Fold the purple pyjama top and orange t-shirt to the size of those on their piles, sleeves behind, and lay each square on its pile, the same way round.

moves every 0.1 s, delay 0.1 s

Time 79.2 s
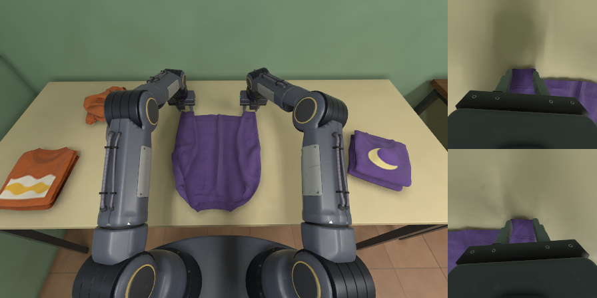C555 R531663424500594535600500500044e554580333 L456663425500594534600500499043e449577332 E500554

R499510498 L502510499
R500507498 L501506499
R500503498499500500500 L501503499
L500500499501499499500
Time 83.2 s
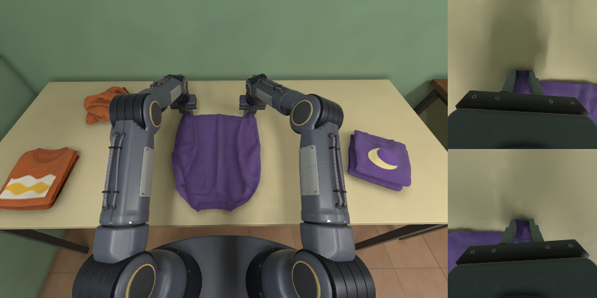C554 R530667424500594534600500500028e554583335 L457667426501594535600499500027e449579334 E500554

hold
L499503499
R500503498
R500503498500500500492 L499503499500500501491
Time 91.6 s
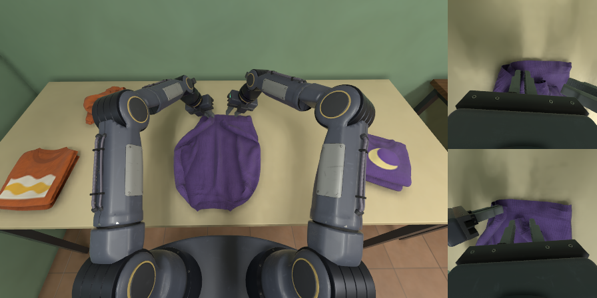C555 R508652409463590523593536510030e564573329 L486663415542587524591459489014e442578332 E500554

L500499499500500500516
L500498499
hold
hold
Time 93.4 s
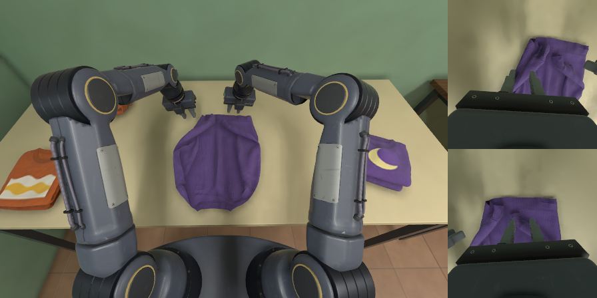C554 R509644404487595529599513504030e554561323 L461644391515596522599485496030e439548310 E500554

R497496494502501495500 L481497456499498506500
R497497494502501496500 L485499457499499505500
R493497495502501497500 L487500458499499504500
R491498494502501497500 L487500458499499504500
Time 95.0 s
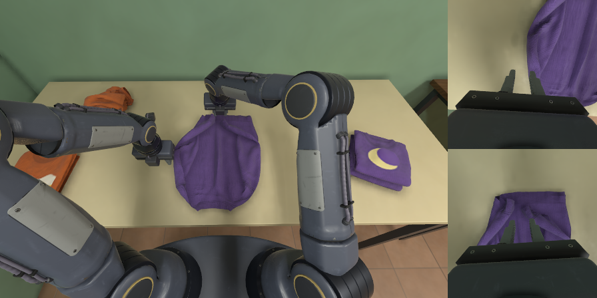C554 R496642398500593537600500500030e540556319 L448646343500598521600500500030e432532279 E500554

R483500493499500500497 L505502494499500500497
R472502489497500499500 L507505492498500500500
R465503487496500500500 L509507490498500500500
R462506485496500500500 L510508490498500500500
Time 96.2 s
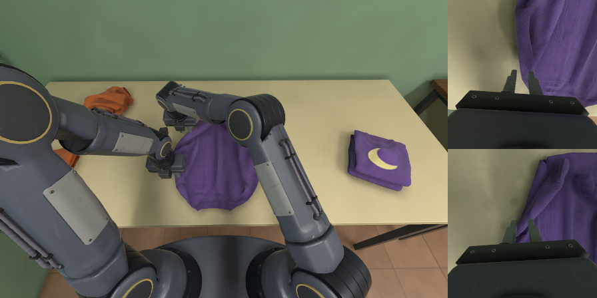C554 R458656384501597525600499500024e513572320 L456658336500599514600500500024e441534289 E500554

R487517493499499501500e492515504 L502509498
R494509496
R499503498500500500500 L501501499
hold
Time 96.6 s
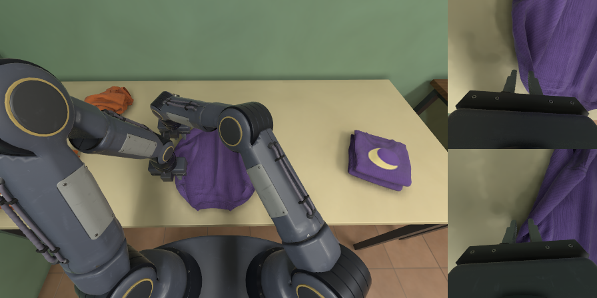C554 R455661382501597524600499500024e511575321 L456661336500599514600500500024e442535291 E500554

hold
hold
hold
R501499500 L502499499
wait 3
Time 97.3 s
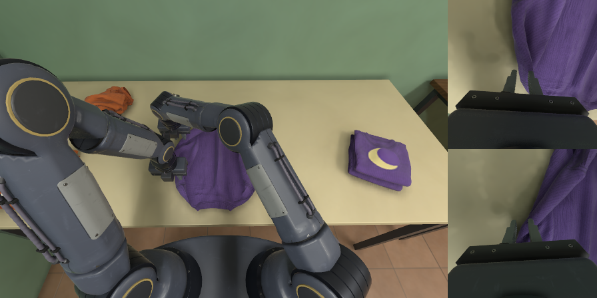C554 R455661383500597524600499500024e511576321 L456661336500599514600500500024e442535291 E500554

R501501498 L501501500
R501503497 L501503500
R501505497 L501506499
R501506496 L501507499
R502507496 L500507499
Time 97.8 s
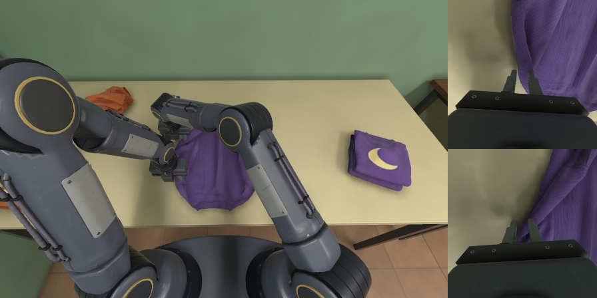C554 R455662382500597524600500500024e510576321 L456663336500599514600500500024e443536293 E500554

R502507496500500501500 L500507499499500501500
R501506497 L501506499
R501504497 L501504499
L501502499
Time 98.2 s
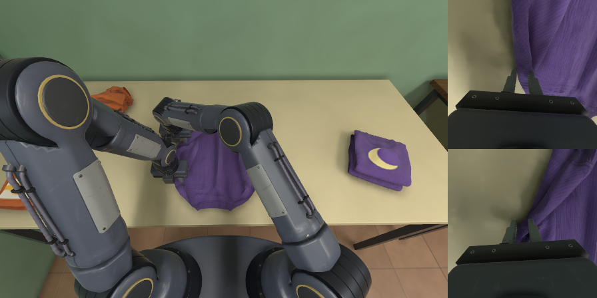C554 R455666381500597525600500500024e511576321 L456666336499599513600501500024e445537296 E500554

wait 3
R501501499
L500501499
R501502499
hold
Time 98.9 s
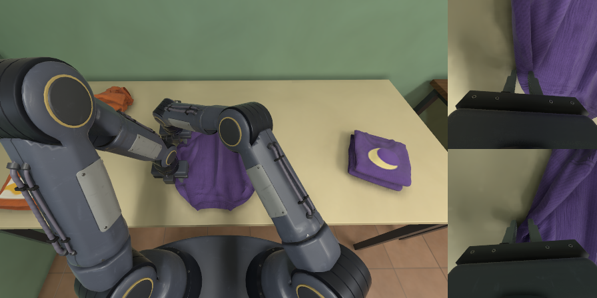C554 R455666381500597525600500500024e511576321 L456666336500599514600500500024e445537296 E500554

L501501499
R500502499
R501502499499500500492 L501501499500500500494
R502502499 L502501499
R503502499500500500490 L503501499500500500490
R504502499 L503502499500500500490
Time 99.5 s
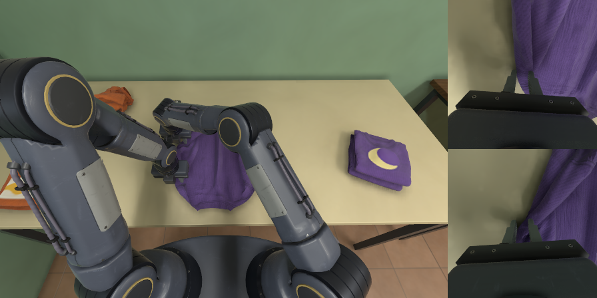C554 R455666381500597524600500500024e511576321 L457666336500599514600500500020e445537297 E500554

R505502499500501500490 L503502499500500501493
R504502499499501500493 L503501499
R504502499499500500494 L503501499500500501495
R503502499 L503502499
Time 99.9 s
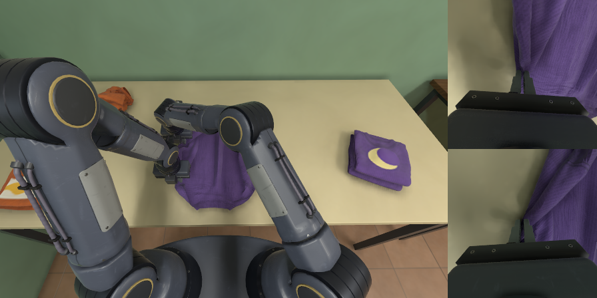C554 R457666381500597524600500499003e511576322 L458666336500599514600500500002e447537297 E500554

R503502499
L502501499
hold
hold
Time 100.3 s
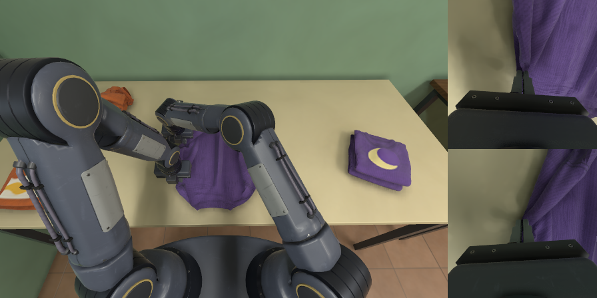C554 R457666381500597524600500500003e512575322 L458666336499599514600501500002e447537297 E500554

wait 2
R502499499500500502500 L501499499500500501500
R503496499500499503500 L502496499500500502500
R504491499500499504500 L503492499500499504500
R504487499501498506500 L504490499500499506500
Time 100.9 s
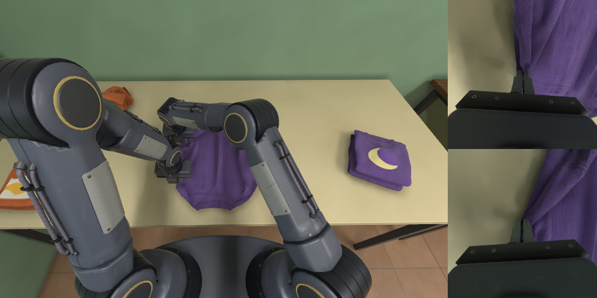C554 R458664381495597524600505501003e515573322 L459664336495599513600505501002e449536295 E500554

R505485499501498507500 L505489499500499506500
R507487499500498507500 L506489499500499506500
R507488500500499506500 L506489500500499506500
R509488500500499506500 L507490500500500507500
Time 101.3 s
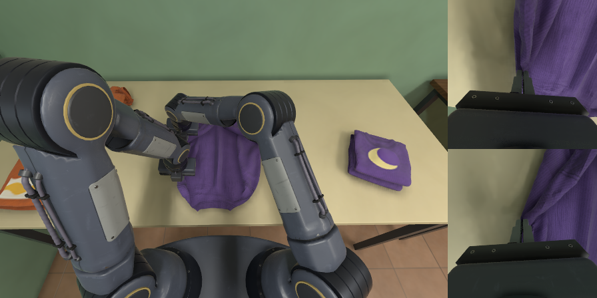C554 R460658381486596524599514503003e522567322 L461660336486598513599513502002e456535291 E500554

R510489499500498506500 L509491499501500507500
R511490499500498506500 L510492499501499507500
R511491499500499506500 L510493499500499507500
R512493500500499506500 L511494499500499506500
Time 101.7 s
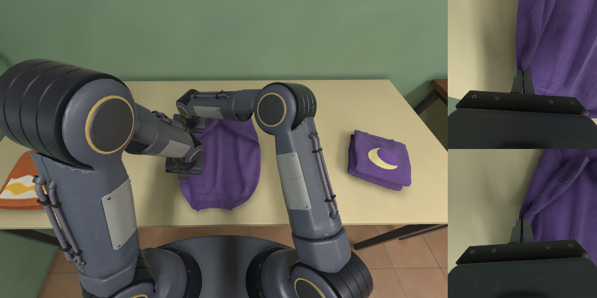C554 R464655381478594524597522505003e531563322 L464657336478596514597522503002e463535288 E500554

R514495500500498506500 L511496499500499506500
R514496499500498507500 L512497499500499506500
R514497499500498507500 L512498499500499507500
R513499499500498507500 L512499499500499507500
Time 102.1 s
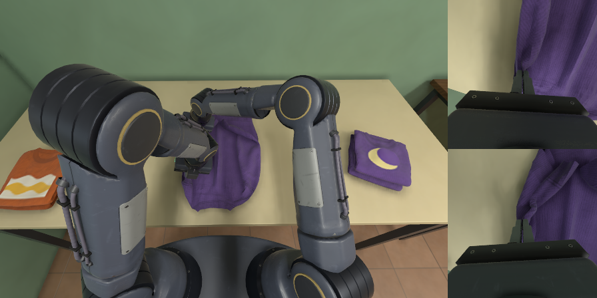C554 R470654381468592523595531508003e541561323 L469656336469594513595531505002e471536287 E500554

R513501499500498506500 L512501499500499507500
R514502499500499507500 L512502499500499507500
R513503499500499507500 L511503499500499507500
R512505499500498507500 L510504499500499507500
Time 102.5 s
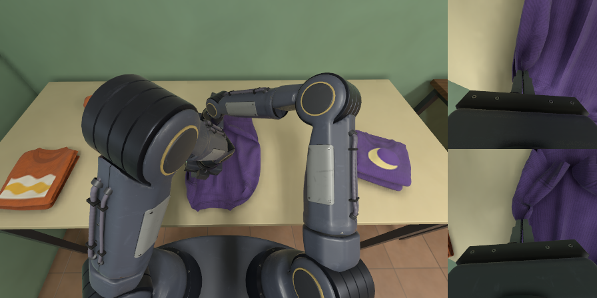C554 R475654381459588523591540510003e551562324 L474657336459590513591541506002e481540287 E500554

R511508499500498507500 L509506500500499507500
R509510500500498507500 L508508500500499507500
R506511499500498508500 L506509499500499508500
R505511499500498508500 L504509499500499508500
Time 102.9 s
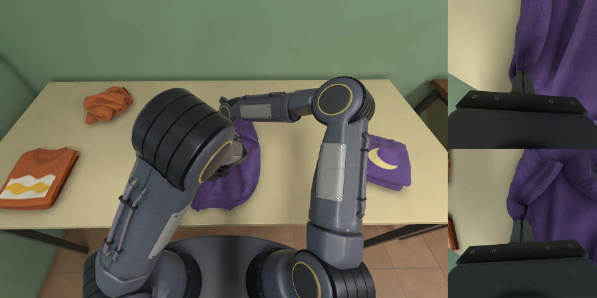C554 R479659381447582521585551513003e561568327 L478660336448584512585552507002e491545288 E500554

R504509499500498506500 L502508499500499506500
R501507499500499505500 L501506499500500504500
R500504499 L500503499500500502500
hold
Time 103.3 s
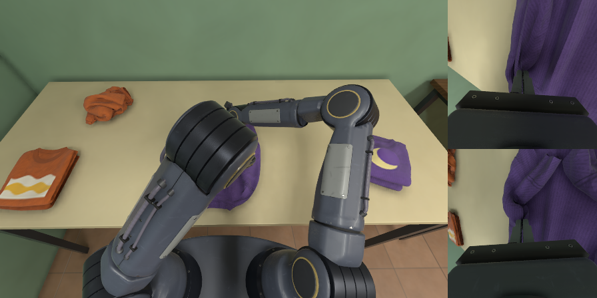C554 R480662381442579520582556514003e567573329 L478663336443581511582556508002e496550289 E500554

hold
hold
hold
R498500499
L498500499
